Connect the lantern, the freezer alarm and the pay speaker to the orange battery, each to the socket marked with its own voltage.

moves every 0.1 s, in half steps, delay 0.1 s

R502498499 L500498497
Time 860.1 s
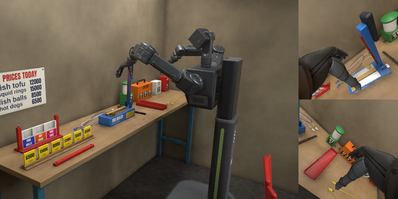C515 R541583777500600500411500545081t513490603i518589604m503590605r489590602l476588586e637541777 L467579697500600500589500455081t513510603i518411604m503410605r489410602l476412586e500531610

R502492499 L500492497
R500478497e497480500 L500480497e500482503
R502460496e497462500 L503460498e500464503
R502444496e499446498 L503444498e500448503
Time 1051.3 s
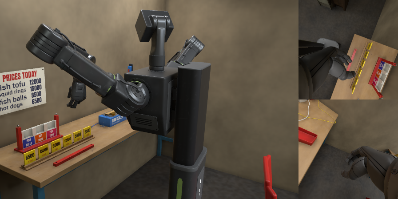C515 R549608699495600506576500565026t512520604i520559605m505559605r491534555l482533550e565521627 L418578532448561560478423560026t512480605i520441605m505442605r491466556l482467550e428512453

B504533500
B503524500
B501515500
hold
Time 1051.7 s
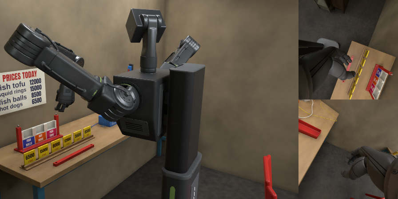C515 R542608686495600506576500565026t512520604i520559605m505559605r491534555l482533550e558521614 L411578520448561560478423560026t512480605i520441605m505442605r491466556l482467550e420512440

B500502507
B501501519
B502503533
B502505544
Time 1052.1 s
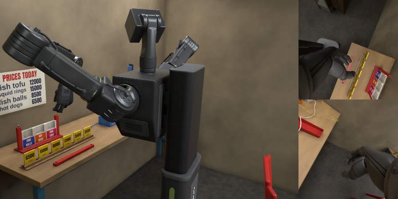C515 R537608686494600506575501567026t512520604i520559605m505559605r491534555l482533550e554521614 L411577517447561558477423559026t512480605i520441605m505442605r491466556l482467550e421512437

B503506555
B503507565
B503508572
B503509577
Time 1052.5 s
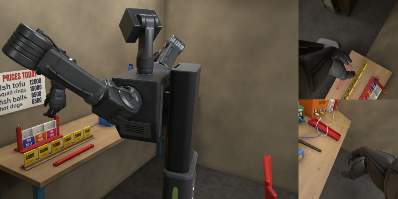C515 R507608685494600505564500577026t512520604i520559605m505559605r491534555l482533550e535521617 L407578498439561550468423555026t512480605i520441605m505442605r491466556l482467550e430512421

B504509579
B504508580
B503508578
B503508575
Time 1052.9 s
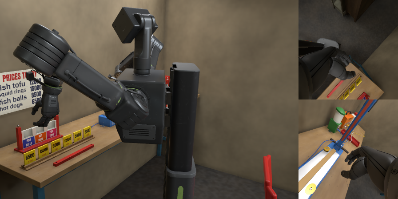C515 R463608676493600503545500589026t512520604i520559605m505559605r491534555l482533550e505521615 L407578471429561535456423546026t512480605i520441605m505442605r491466556l482467550e447512401

B503508568
B503507559
B502505549
B502504538
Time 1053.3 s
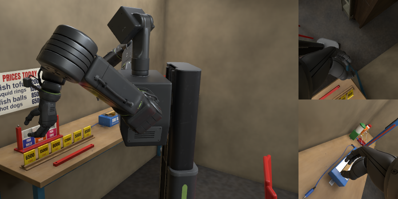C515 R424608657492600502525500597026t512520604i520559605m505559605r491534555l482533550e477521607 L414578446423561519447423536026t512480605i520441605m505442605r491466556l482467550e469512385

B501502526
B500501512
hold
hold
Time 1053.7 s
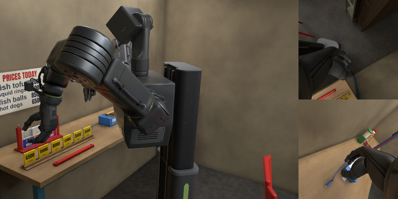C515 R413608651492600501518500598026t512520604i520559605m505559605r491534555l482533550e471521605 L417578439422561514445423532026t512480605i520441605m505442605r491466556l482467550e474512383

hold
hold
R501472497500496500500
R504448498500490500500
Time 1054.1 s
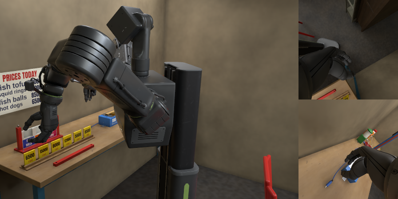C515 R413608651492600501518500598026t512520604i520559605m505559605r491534555l482533550e471521605 L417578439422561514445423533026t512480605i520441605m505442605r491466556l482467550e474512383

R505426502500472500500
R505424502500452500500
R506440504502434499500
R506466504502426499500
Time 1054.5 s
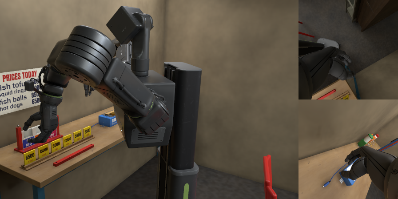C515 R414599651492600500505500600026t512520604i520559605m505559605r491534555l482533550e477516602 L417578439422561514445423532026t512480605i520441605m505442605r491466556l482467550e474512383

R506492504502424499500
R505512504500422500500
R505530504500422500500
R505544504502422499500
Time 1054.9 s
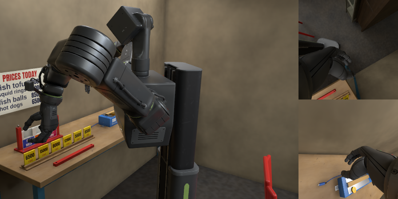C515 R414596652494600497457500590026t512520604i520559605m505559605r491534555l482533550e488518603 L417578439422561514445423532026t512480605i520441605m505442605r491466556l482467550e474512383

R506562504502422499500
R507578505504422498500
R506602504502424499500
R504620503502430499500
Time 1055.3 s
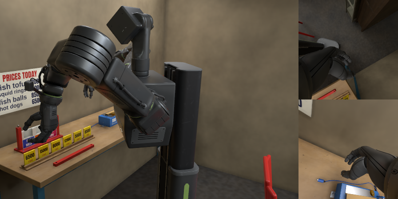C515 R415605653496600495426501567026t512520604i520559605m505559605r491534555l482533550e493528607 L417578439422561514445423532026t512480605i520441605m505442605r491466556l482467550e474512383

R502626499503442501500
R499616498503458501500
R501590497503476501500
R501564497502488499500
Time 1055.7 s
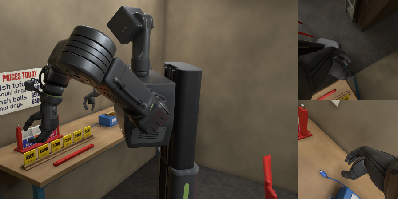C515 R415628654498600494407500536026t512520604i520559605m505559605r491534555l482533550e495554613 L417578440422561514445423533026t512480605i520441605m505442605r491466556l482467550e474512383

R502538499
R502520499
R502508499
hold
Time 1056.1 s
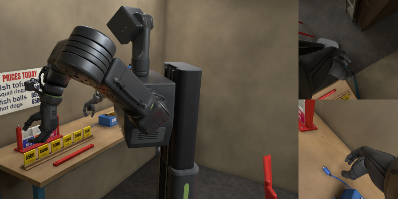C515 R415634654498600495406500533026t512520604i520559605m505559605r491534555l482533550e493557613 L417578439422561514445423532026t512480605i520441605m505442605r491466556l482467550e474512383

hold
hold
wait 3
R506508486t500501500i500499500m500499500
R508518471
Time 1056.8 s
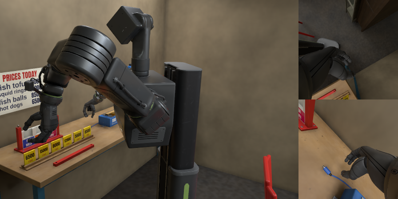C515 R415635653498600495406500533026t512520604i520558605m505559605r491534555l482533550e493557613 L417578439422561514445423532026t512480605i520441605m505442605r491466556l482467550e474512383

R513534455t501506499i500497499m500497499
R514546448501500502500t500502500i500498500m500498500
R512556458t501506499i500497500m500497499
R505556475t500500501i500500501m500499500
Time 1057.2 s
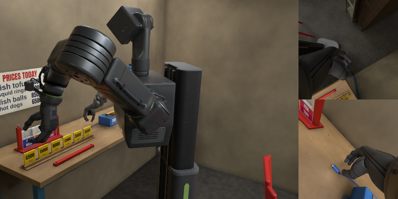C515 R417641647498600495406500533020t513523604i520556605m505556605r491534555l482533550e494555613 L417578439422561514445423532026t512480605i520441605m505442605r491466556l482467550e474512383

R502548490500500500500t500503500i500499500m500498500
R501534497t500498501m500500501
R502520499t500499500
hold
